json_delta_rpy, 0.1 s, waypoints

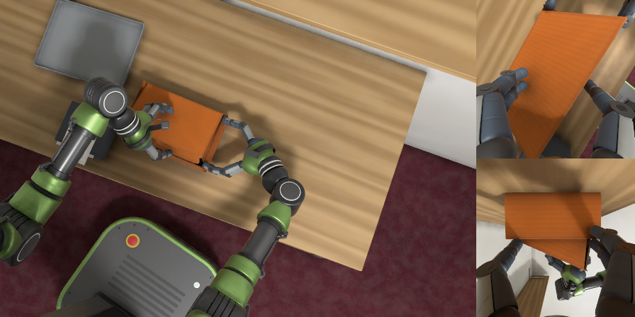R 518 3 859, -18 88 -43, -97 -23 -8, 105, tips 0 -62 145, 12 60 146, -12 61 146. L 469 124 891, 39 -28 -88, -78 -60 -15, 87, tips 0 53 146, 12 -50 147, -12 -52 146. Base. Camera 326 -180 2309, 13 8 -99, 56 -83 0

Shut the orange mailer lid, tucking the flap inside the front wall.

{"right": {"position": {"x": -2.4, "y": 0.7, "z": -16.2}, "rotation": {"roll": -1.6, "pitch": -0.4, "yaw": -0.3}, "grip": 0.71, "thumb": {"thumb_x": 0.0, "thumb_y": 4.4, "thumb_z": 1.1}, "index": {"index_x": 0.0, "index_y": -2.9, "index_z": 1.4}, "middle": {"middle_x": 0.0, "middle_y": -11.9, "middle_z": 1.5}}, "left": {"position": {"x": -16.6, "y": -11.2, "z": -10.0}, "rotation": {"roll": 5.0, "pitch": 2.5, "yaw": -3.7}, "grip": 0.60, "thumb": {"thumb_x": 0.0, "thumb_y": -5.4, "thumb_z": 0.1}, "index": {"index_x": 0.0, "index_y": 4.1, "index_z": 0.0}, "middle": {"middle_x": 0.0, "middle_y": 6.4, "middle_z": 0.3}}, "base": {"forward": -0.3, "left": -0.3, "turn_left": 0.0}}
